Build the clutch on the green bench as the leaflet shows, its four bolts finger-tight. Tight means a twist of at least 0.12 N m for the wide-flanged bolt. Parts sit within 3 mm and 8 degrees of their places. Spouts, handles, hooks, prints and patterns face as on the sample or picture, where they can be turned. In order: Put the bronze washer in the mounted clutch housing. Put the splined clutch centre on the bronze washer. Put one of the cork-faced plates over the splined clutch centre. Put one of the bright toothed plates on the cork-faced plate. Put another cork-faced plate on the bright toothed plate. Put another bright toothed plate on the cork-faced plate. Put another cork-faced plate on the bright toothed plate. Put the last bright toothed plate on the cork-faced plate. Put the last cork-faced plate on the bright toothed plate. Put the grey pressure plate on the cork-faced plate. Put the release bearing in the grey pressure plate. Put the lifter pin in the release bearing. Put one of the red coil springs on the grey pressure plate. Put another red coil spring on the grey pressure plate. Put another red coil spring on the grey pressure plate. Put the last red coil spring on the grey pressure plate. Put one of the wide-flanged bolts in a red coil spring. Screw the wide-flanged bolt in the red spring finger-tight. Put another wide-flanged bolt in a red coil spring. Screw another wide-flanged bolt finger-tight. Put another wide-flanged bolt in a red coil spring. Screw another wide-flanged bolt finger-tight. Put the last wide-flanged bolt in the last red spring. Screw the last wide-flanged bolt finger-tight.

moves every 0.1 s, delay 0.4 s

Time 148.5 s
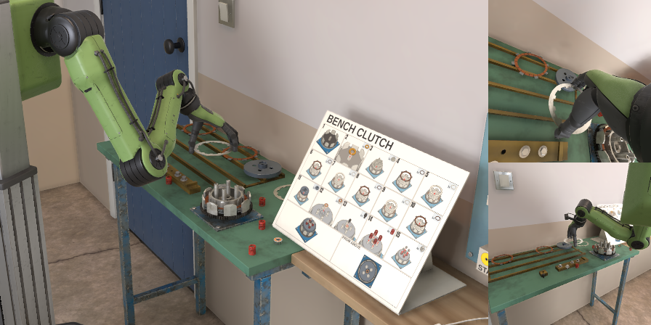C524 R479688707499600501597501523096t516495625i522614619m504615621r485612618e442670634

B500500434
R500499500 B500500443
B500500455
B500500471
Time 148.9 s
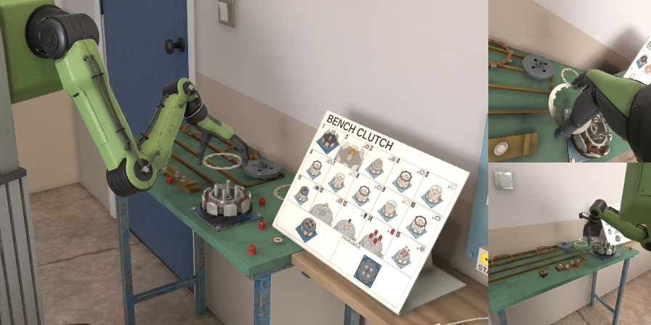C524 R486688683499600501600501504096t516495625i522614619m504615621r485612618e436669618

R500500501 B500500487
R500500502
hold
hold
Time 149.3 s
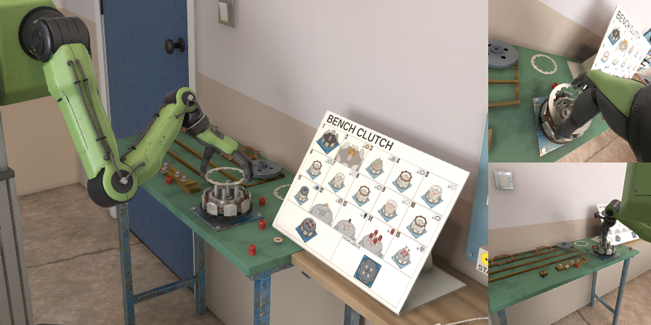C524 R489688661499600501599501487096t516495625i522614619m504615621r485612618e428669606

hold
hold
R500503501500499500500
R500507503500498500500
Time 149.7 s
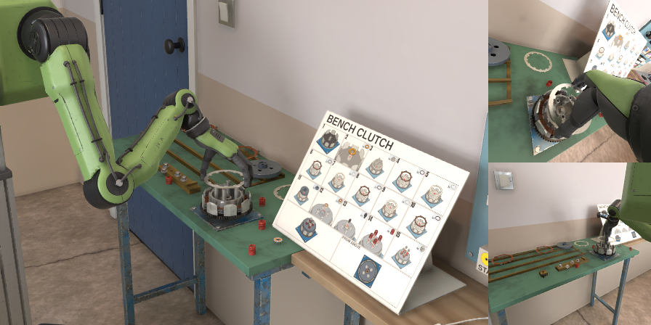C524 R489688658499600501599501485096t516495625i522614619m504615621r485612618e427670604

R500510503501498500500
R500510502501498500500
R500510501500498500500
R500510500500498500500
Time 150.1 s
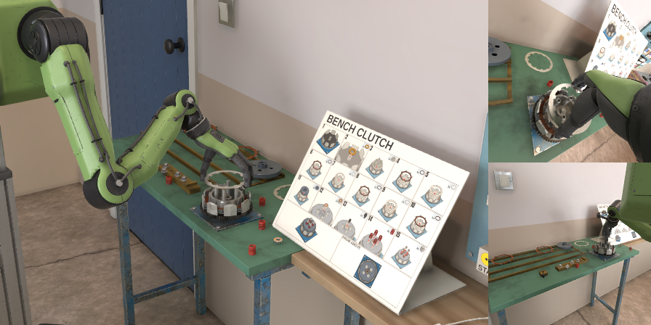C524 R489689658499600501599501486096t516495625i522614619m504615621r485612618e427670604

R500508500500498500500
R499506500500498500500
hold
R500501500
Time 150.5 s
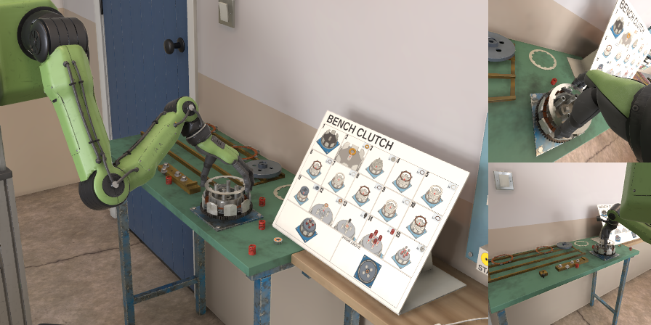C524 R489694659498600502599502489096t516495625i522614619m504615621r485612618e424670604

hold
hold
R500500500
hold
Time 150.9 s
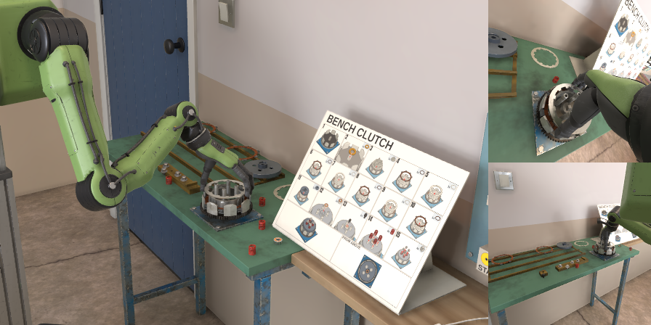C524 R489696659498600502600502491096t516495625i522614619m504615621r485612618e423670603

Rt498493498i501501499m500503499r499503499
Ri502502499
Rt498493498m501503499r499503499
Rt499495499i501503499m501503499r500503499
Rt500498500i500503499m500503499r501503499
Rt500499500i500503499r501503499
Rt500498499i500503498r501503499
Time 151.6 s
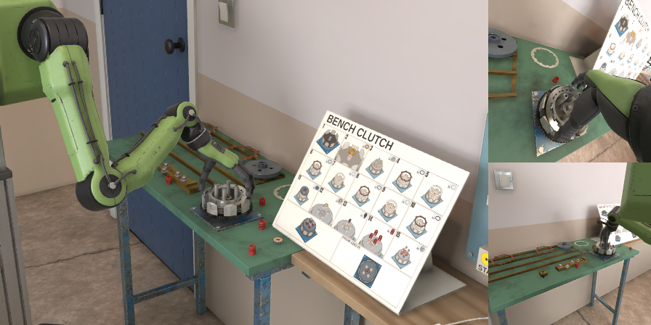C524 R489696659498600502600502491096t514490623i523616618m504618620r484614617e423670603

Ri500503498r500503498
Ri500503498r500503498
Rt500501500i500503498r500503498
Ri500503498
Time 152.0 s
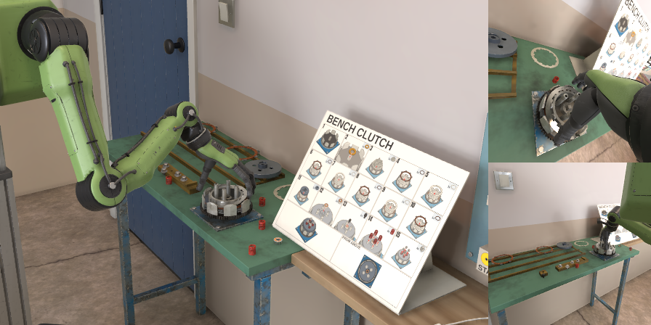C524 R489696659498600502600502491096t513486622i524619617m504621619r485618616e423670603

Ri500502499
Rt502500501r500501500
R500498500t502492496i497491505m500496501r502495502
R500494501500500499500
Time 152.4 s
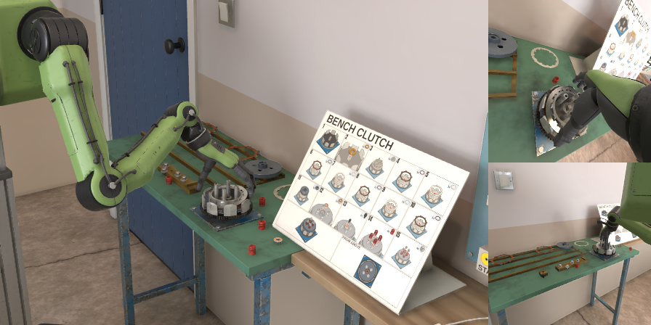C524 R489696659498600502600502491096t513485622i524623614m504621619r485621614e423670603

R502486501500500498500
R505478502499499496500
R515476504499497495500
R529479508499496493500
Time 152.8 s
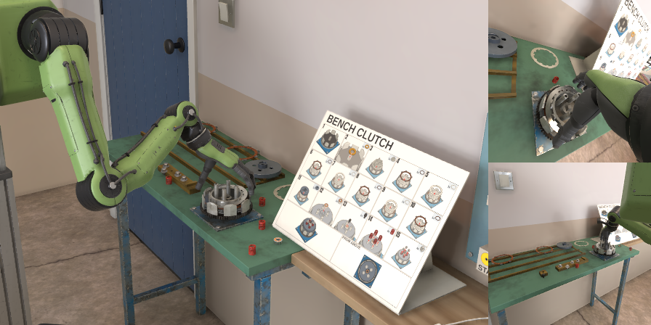C524 R489695659499600502600502491096t515481620i522620616m504619619r486619615e423670603

R539487510499494492500
R544495510499493491500
R541501509499493492500
R534504508500493493500
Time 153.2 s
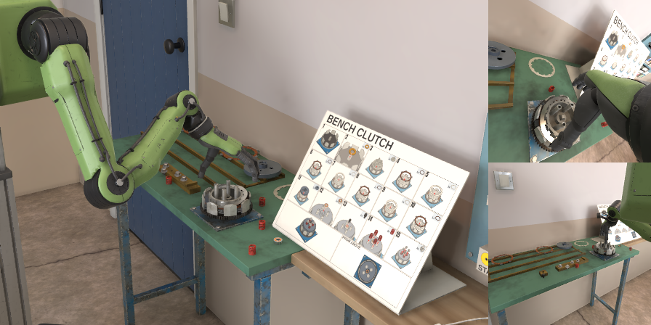C524 R494687660505600501600495494096t515478618i521616618m504617620r487617615e427669604

R524507506500494494500
R513509502500495496500
R505507500
hold
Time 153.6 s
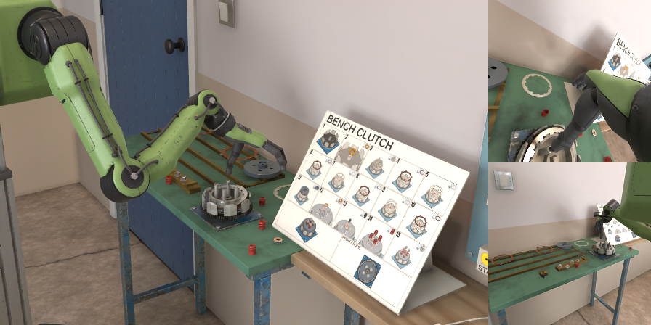C524 R511685665516599501599484504096t515478618i521616618m504617620r487617615e435668608

hold
hold
R500505500500499500500
R501510499
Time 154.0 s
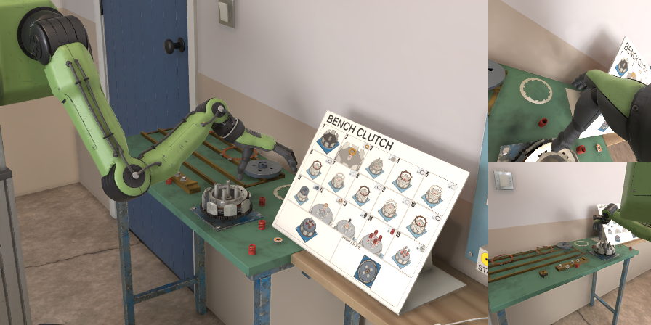C524 R517688666520598502597480509096t515478618i521616618m504617620r487617615e436667609

R501512499501498500500
R500511500
R500507501500498500500
R500504501
hold
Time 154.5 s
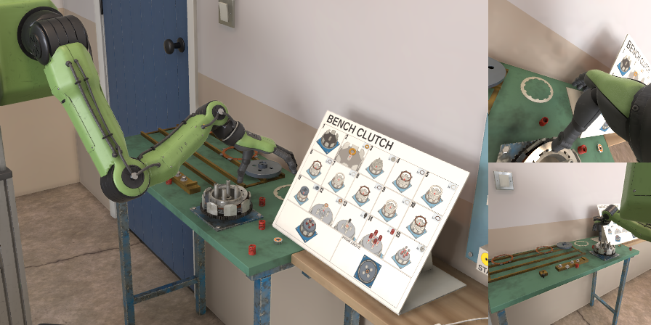C524 R517690666520598502597480510096t515478618i521616618m504617620r487617615e435668608

R500502500
hold
R501501501
R502500501
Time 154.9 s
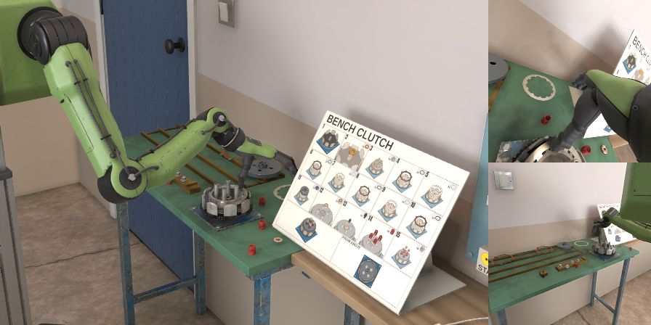C524 R517693666521598503597479512096t515478618i521616618m504617620r487617615e434668608

R503500501
R503500501t501501500
R503500501
R502499501
